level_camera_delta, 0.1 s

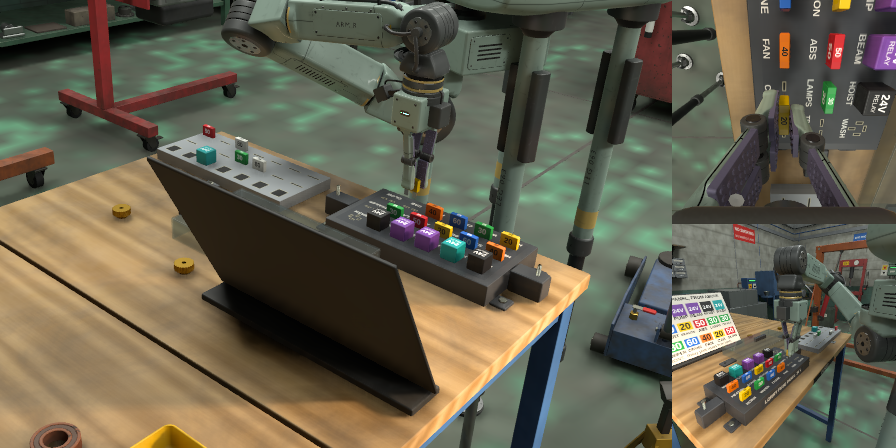R 154 534 1192, -1 100 0, -63 0 -78, 8. Base. Camera 1487, 3 47 88, 100 -5 0

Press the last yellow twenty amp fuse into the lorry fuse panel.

R503513498499500500492 B500500500
